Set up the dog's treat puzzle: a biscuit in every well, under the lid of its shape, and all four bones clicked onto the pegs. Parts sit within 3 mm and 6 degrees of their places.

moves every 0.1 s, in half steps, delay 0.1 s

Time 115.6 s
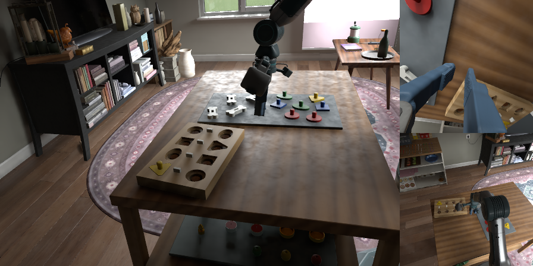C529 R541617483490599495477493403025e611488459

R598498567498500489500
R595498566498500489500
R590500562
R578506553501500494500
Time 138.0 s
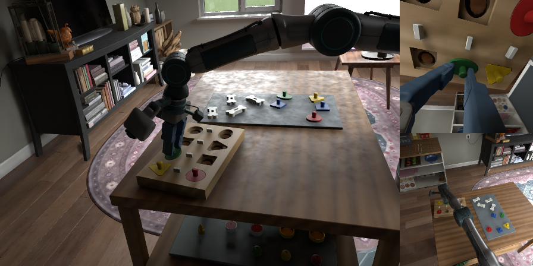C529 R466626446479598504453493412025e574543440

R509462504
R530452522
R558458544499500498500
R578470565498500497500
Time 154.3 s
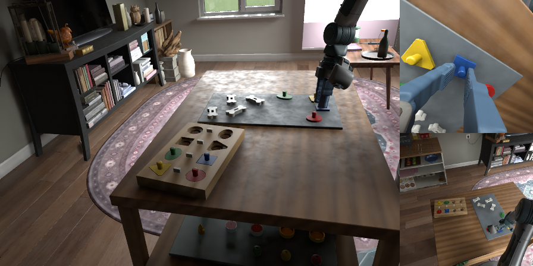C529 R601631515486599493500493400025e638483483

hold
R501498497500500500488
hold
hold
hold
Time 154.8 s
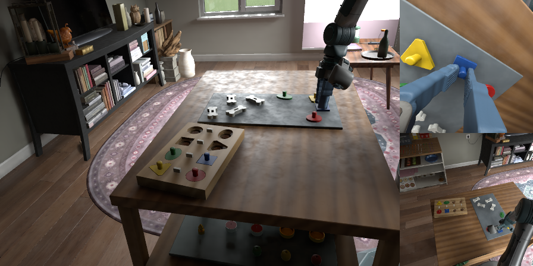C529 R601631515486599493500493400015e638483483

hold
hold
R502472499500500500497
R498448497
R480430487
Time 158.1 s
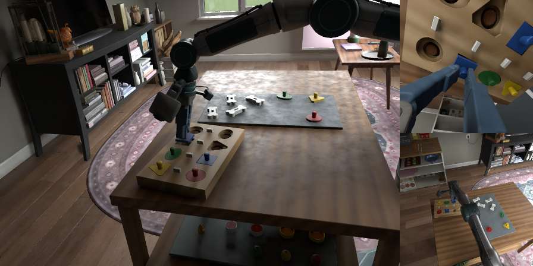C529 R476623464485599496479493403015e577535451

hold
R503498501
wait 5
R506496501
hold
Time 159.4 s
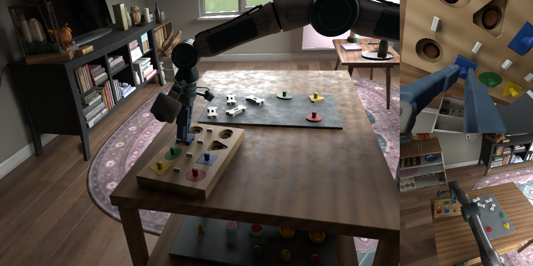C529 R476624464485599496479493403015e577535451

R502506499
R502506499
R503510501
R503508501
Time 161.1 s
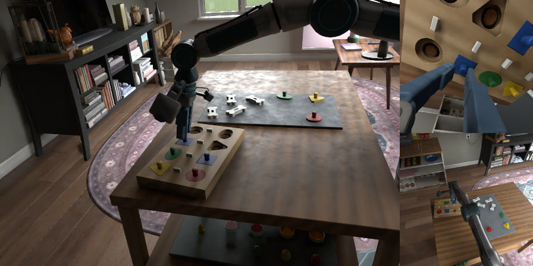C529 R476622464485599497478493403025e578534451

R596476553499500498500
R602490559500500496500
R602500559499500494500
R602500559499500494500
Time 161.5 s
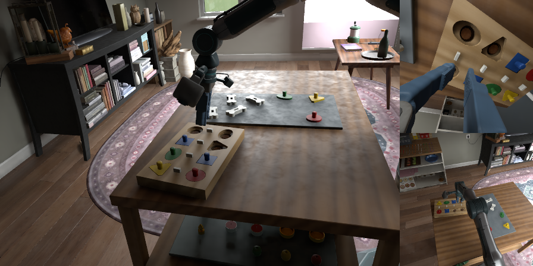C529 R494617474485599496478493403025e588513456

R602498559
R602496559500500496500
R604498558499500494500
R604498558
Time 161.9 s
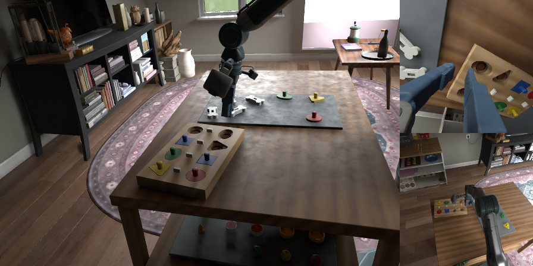C529 R515617486488599495478493403025e599501462

R602498559500500496500
R602498559501500494500
R603498556500500493500
R601498557
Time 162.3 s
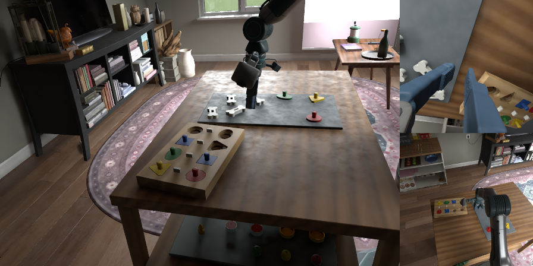C529 R536617498490599495478493403025e609493468

R602498559499500494500
R604498558
R603498556501498494500
R603498556501498494500
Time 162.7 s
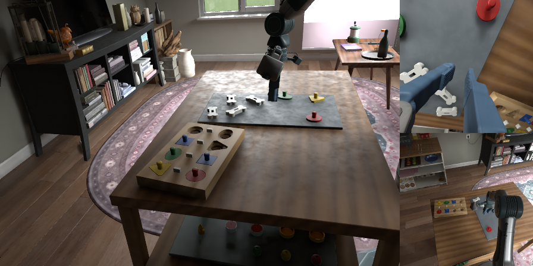C529 R557617510493600493478492403025e619488474

R601498557500500493500
R602498559
R601498557500500496500
R601498557500500496500
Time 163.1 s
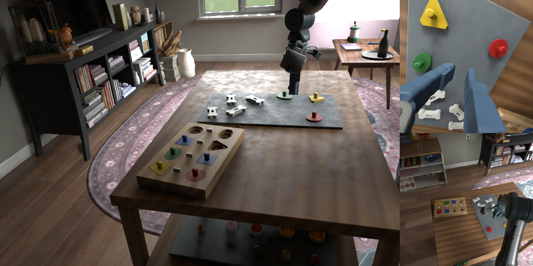C529 R579617523496600493478492403025e629485479

R594500553
R583502547502500496500
R562510535
R540520522
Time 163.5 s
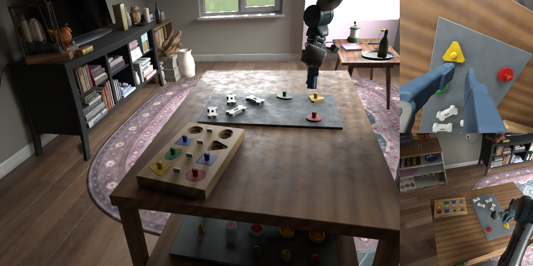C529 R598618534497600493478492403025e638484485

R521520511
R508512502
R502502499
hold
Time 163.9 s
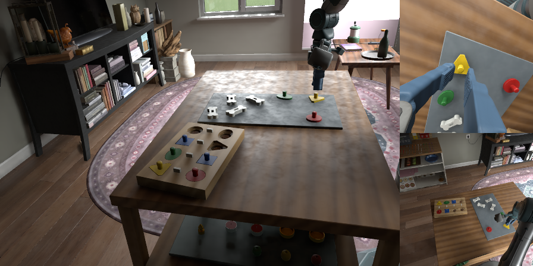C529 R604622537498600493478493403025e639485488

R502498499
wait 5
R500498496
hold
R500496496
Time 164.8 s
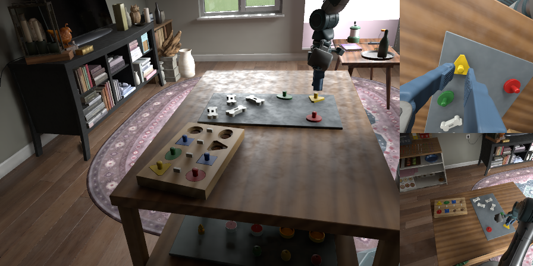C529 R604622537498600493478493403025e639485488

R501496497
hold
R501500497
R499512498
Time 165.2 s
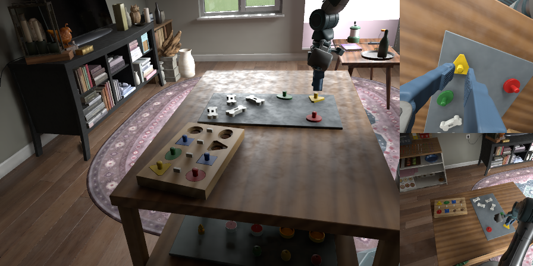C529 R603622537498600493478493403025e639485488

R497526499
R497534499
R499532498
R501522497
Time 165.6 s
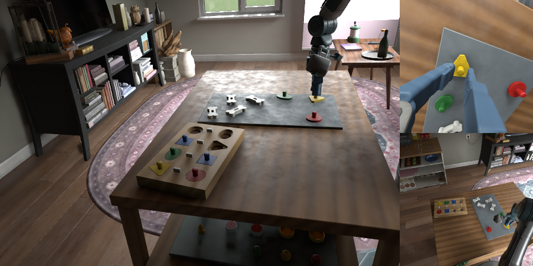C529 R603628537499600493478493403025e637488491

R501514497
R501506497
hold
hold
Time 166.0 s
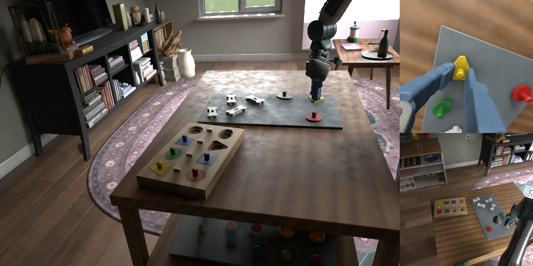C529 R603631537498600493478493403025e635490493

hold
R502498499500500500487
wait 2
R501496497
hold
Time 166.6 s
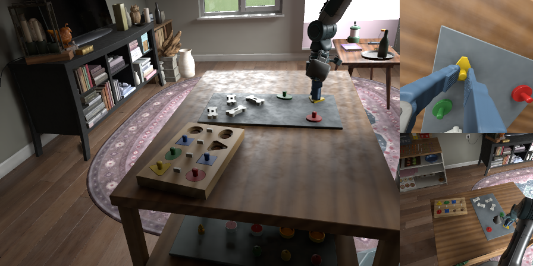C529 R603631537499600493478493403015e635490493

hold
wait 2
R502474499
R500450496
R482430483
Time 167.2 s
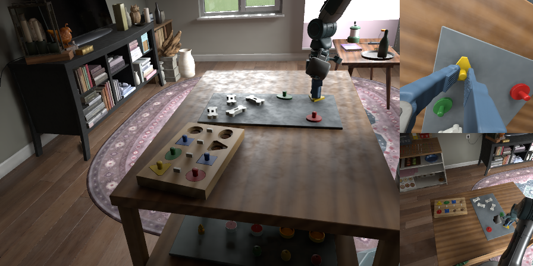C529 R603628537499600493478493403015e636489492

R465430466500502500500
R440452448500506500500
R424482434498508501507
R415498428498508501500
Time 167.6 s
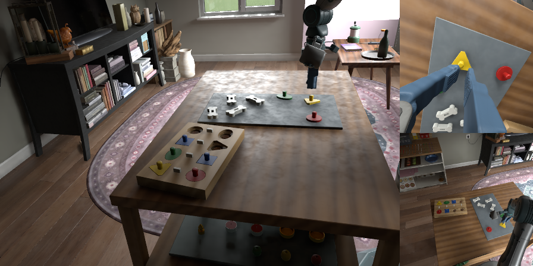C529 R593617529499600494475493403014e637483483

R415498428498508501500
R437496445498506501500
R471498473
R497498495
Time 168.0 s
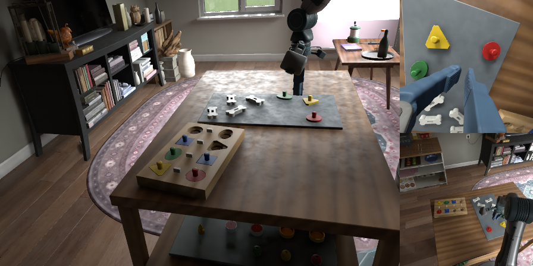C529 R578617517499600493471493405013e629483477

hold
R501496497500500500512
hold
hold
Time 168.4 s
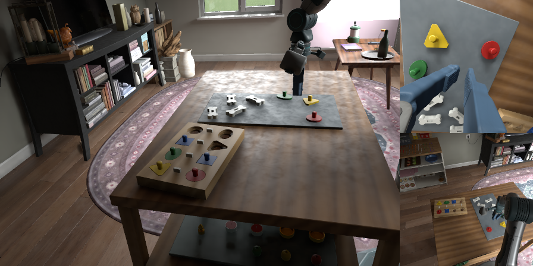C529 R579617517499600493471493405023e628484476

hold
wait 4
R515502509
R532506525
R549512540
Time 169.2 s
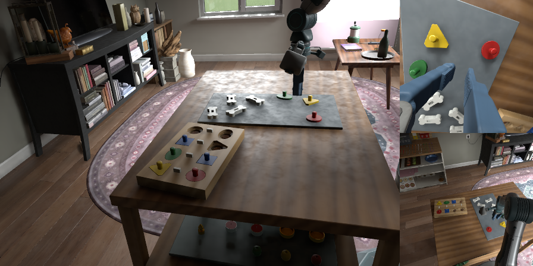C529 R579617517499600493471493405025e629484477

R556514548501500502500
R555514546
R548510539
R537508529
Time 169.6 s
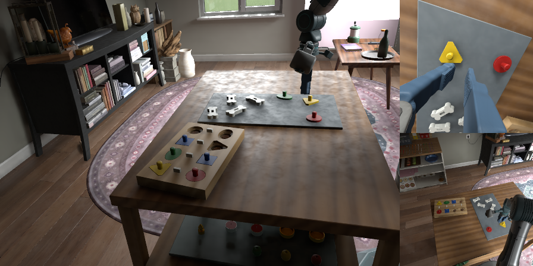C529 R590620527498600493471492405025e633485483

R524504520
R516502511
R508498505502500499500
R504498500
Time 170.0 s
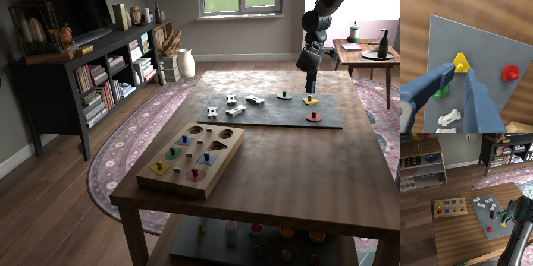C529 R595622532498600493471492405025e635486486

hold
hold
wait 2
R501512497
R501528497
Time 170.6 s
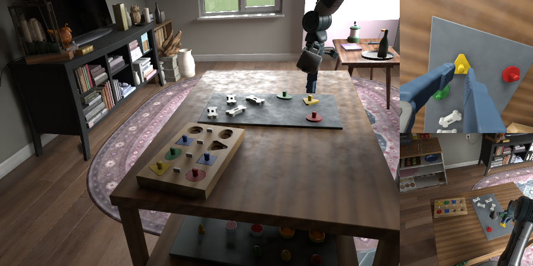C529 R596622532498600493471493405025e635486486

R501534497
R501530497
R501522497
R501514497
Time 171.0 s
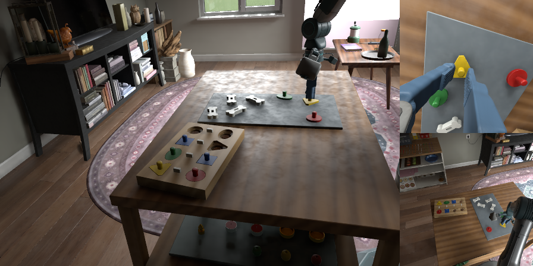C529 R596629532498600493471493405025e633489489

R502506499
hold
hold
R501496497
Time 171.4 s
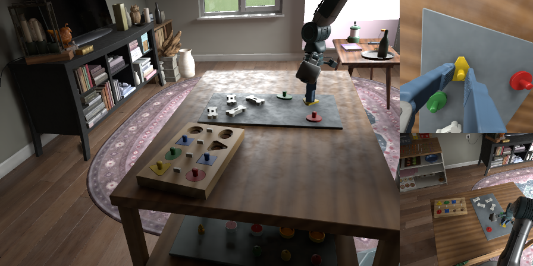C529 R596631532498600493471493405025e632490490

R501496497500500500488
hold
hold
hold
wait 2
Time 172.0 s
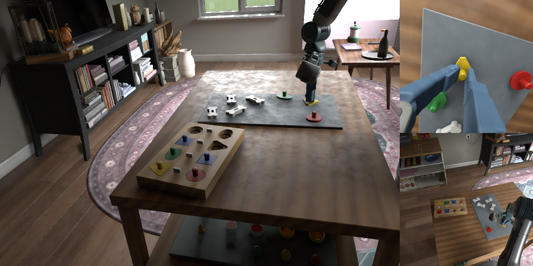C529 R596631532498600493471493405015e632490490

R501474497501500502497
R499448494
R484430482500502500500
R462430465500504500500
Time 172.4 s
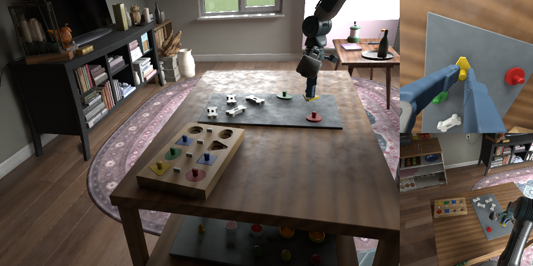C529 R595624531497600494470493405015e634487488

R437454447500506500500
R423480432500508500500
R416498425500510500500
R413498424500512500500
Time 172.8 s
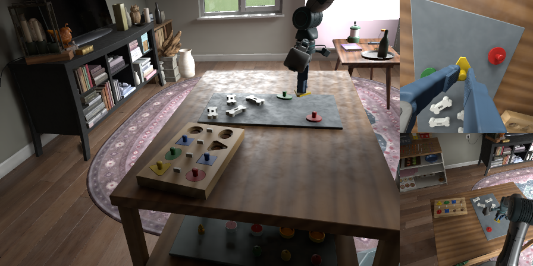C529 R582617520498600494466494406015e631483479

R413498424498512501500
R413498424498510501500
R416498425499510503500
R414496426499510503500
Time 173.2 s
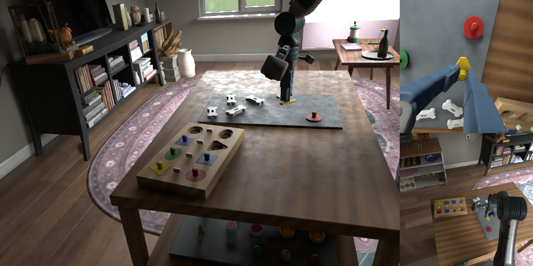C529 R563617505498600494458494409015e622485471

R413496424499510503500
R413498424498510501500
R413498424498512501500
R414498426499512503500
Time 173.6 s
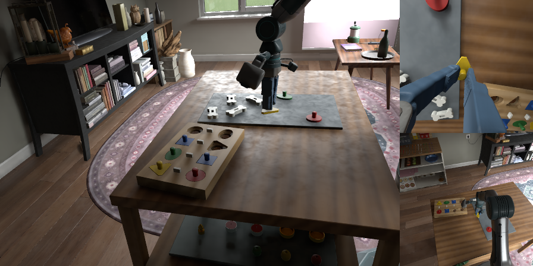C529 R545617490498600495451494413015e613488464

R416498425499510503500
R414498426499510503500
R414498426499510503500
R415498428499510503500
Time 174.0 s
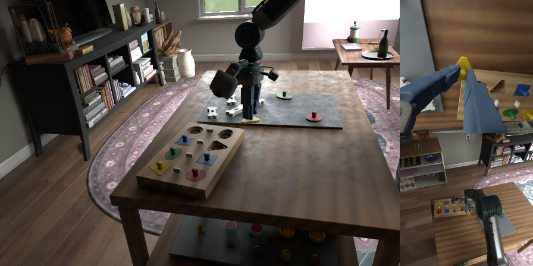C529 R527617474497600495444494417015e604494457

R415498428498510501500
R416498429498508501500
R424506434499506503500
R437514445499504503500
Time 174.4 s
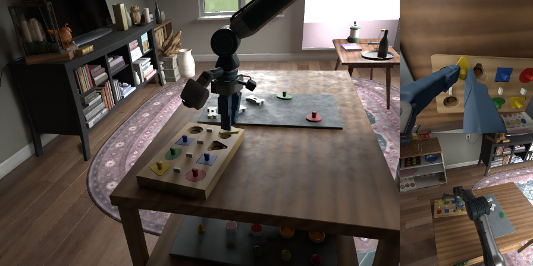C529 R509617459497600495439494421015e594503450

R459526464
R480532482
R494526494
R500512500
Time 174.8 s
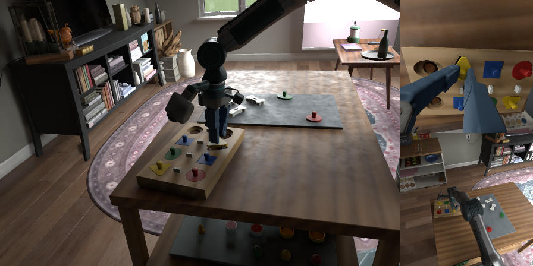C529 R501623452496600495438494422015e587512446

hold
hold
hold
hold
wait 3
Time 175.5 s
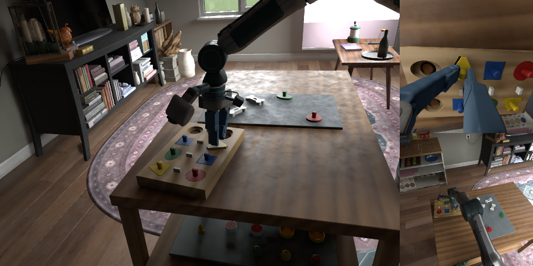C529 R501624452496600495438493422015e587513446

R502498503
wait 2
R503496501
hold
R503496501500498500500
R504498502500490500500
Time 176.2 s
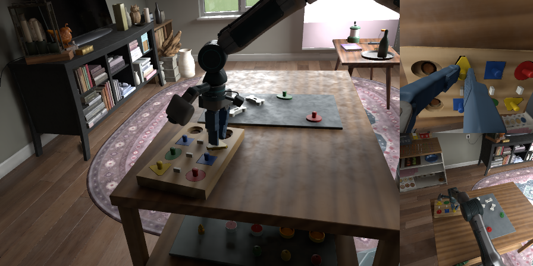C529 R501624453496600495438493422015e587513446

R504502502500484500500
R502506503500488500500
R501508502
R503508501
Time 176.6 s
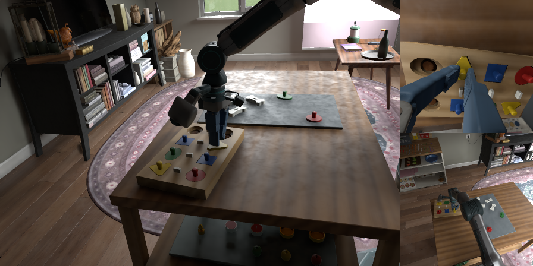C529 R501626453496600494445493417015e586513446

R503508501
R503504501
hold
hold
R503498501
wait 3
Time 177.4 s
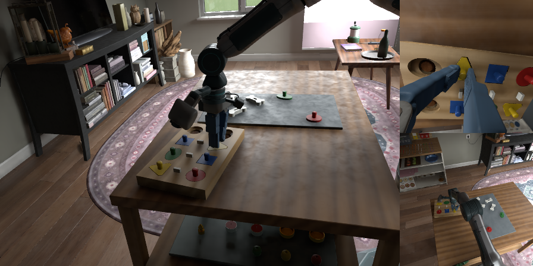C529 R501627453496600495444493417015e586514446

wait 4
R503496501500500500510
hold
hold
hold
R503492501
R503474501
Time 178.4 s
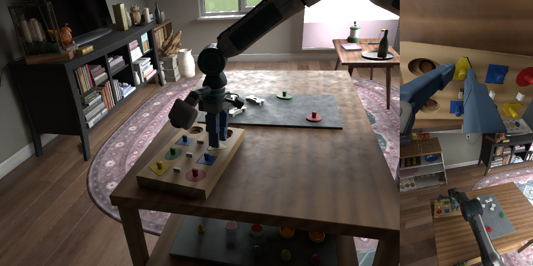C529 R501627453496600495444493417025e586514446

R512456504500498500500
R543450520501496502500
R576460535501496502500
R595476547501494502500
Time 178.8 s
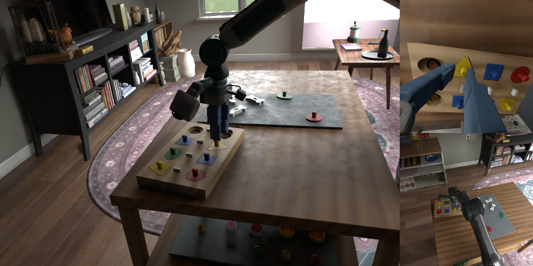C529 R504620455496600495446494416025e590508447

R603492552501492502500
R604498553501492502500
R605498552501492502500
R605498552500492500500
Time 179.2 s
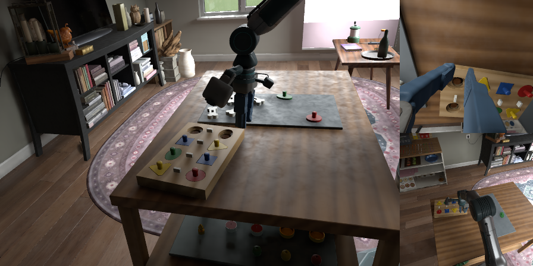C529 R525617465494600495450493414025e602494451

R605498552502492499500
R604498553503494501500
R605498552503494501500
R605498552503492501500
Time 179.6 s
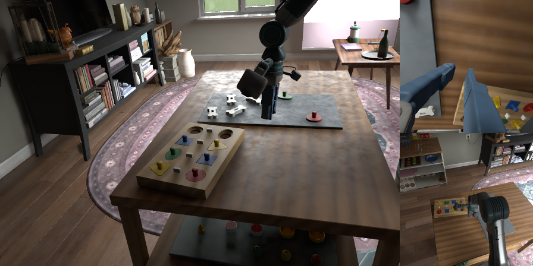C529 R546617476492600495455493411025e615485456

R604498551503492501500
R603498552501492502500
R603500552500492500500
R595502547502494499500
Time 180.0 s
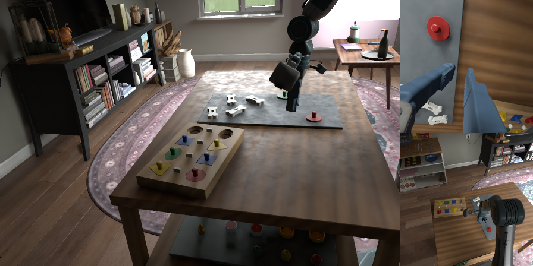C529 R568617487491599496461492408025e627478461

R582504541
R560512529
R537520517
R518520506
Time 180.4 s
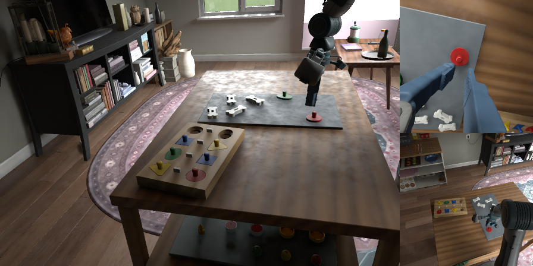C529 R585618495490599496463492407025e634476465

R506512501
hold
hold
R502498499
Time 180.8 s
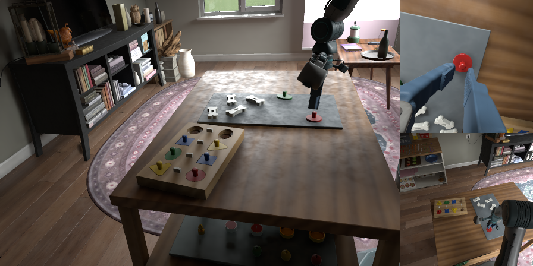C529 R587622496491600496463493407025e633477467

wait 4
R501498497
R500498496
hold
hold
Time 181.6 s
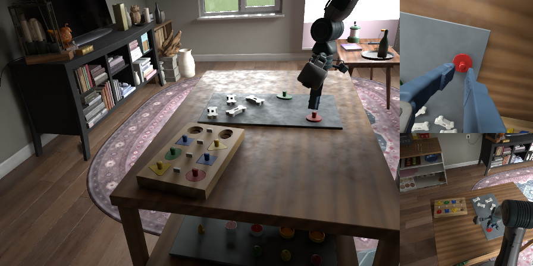C529 R587622496491600496463493407025e633477467

hold
R501512497
R501528494
R500534496
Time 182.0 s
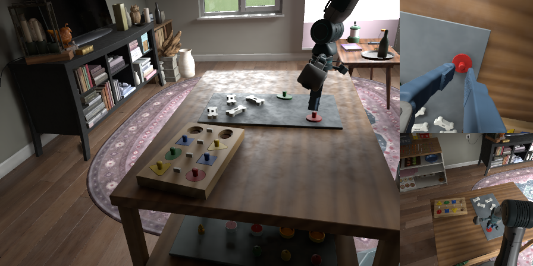C529 R587624496491600496463493407025e632478467

R501530497
R502522499
R503514498
R501506497
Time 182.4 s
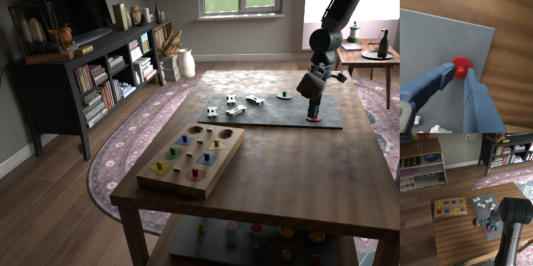C529 R587630496491600496463493407025e628481471

R501500497
hold
hold
R502498499499498503488
hold
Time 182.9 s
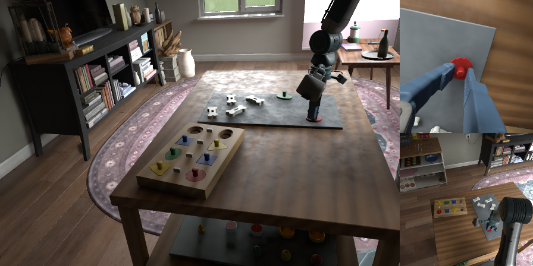C529 R587631496491600496463493407025e627482471

R502498499500500500500
hold
hold
hold
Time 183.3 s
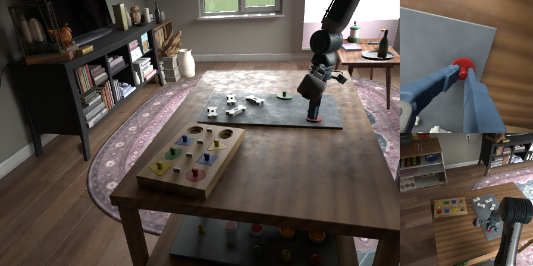C529 R587631496491599496464493407015e627482471

R501496497500500500497
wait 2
R502498499
hold
R502484499
R502460499
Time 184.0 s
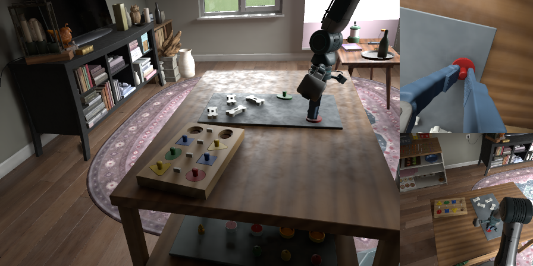C529 R587631496491599496464493407015e627482471

R488440496
R461430491
R429444488
R403470485
